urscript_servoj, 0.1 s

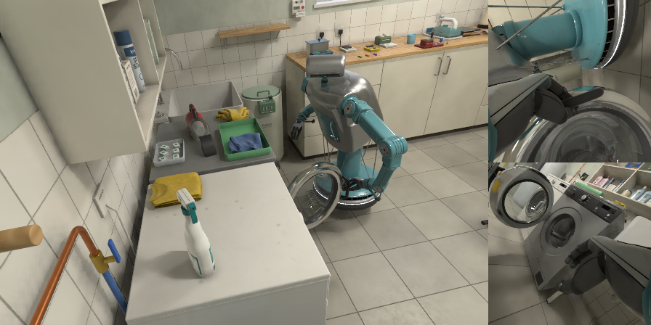R joints -45 16 30 114 128 -52 -118, 242 -323 491, 38 28 -88, 72 51 47, 40, tips 15 20 125, 21 74 126, 4 74 125. L joints 44 80 -113 101 -147 -50 93, 252 299 447, 75 -40 -52, 47 88 0, 0, tips 15 -44 122, 22 -51 124, 5 -48 122. Torso joints 15. Base. Camera 1150 1435 1555, -23 -81 -53, -94 33 -10
servoj([-0.7849, 0.2746, 0.5314, 1.9869, 2.2355, -0.9131, -2.0526]) # right
rq_move(150) # right
set_thumb([0.015, 0.020, 0.125]) # right
set_index([0.021, 0.074, 0.126]) # right
set_middle([0.004, 0.074, 0.125]) # right
servoj([0.7726, 1.4034, -1.9768, 1.7638, -2.5710, -0.8765, 1.6160]) # left
rq_move(255) # left
set_thumb([0.015, -0.044, 0.122]) # left
set_index([0.022, -0.051, 0.124]) # left
set_middle([0.005, -0.048, 0.122]) # left
set_torso([0.015])
set_base([0.000, 0.000, 0.0000])

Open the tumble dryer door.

rq_move(149) # right
set_thumb([0.015, 0.019, 0.125]) # right
servoj([0.7681, 1.4247, -1.9831, 1.6648, -2.6123, -0.9844, 1.6809]) # left
set_thumb([0.019, -0.068, 0.110]) # left
set_index([0.019, -0.033, 0.115]) # left
set_middle([0.005, -0.045, 0.120]) # left
set_base([0.000, 0.000, 0.0001])
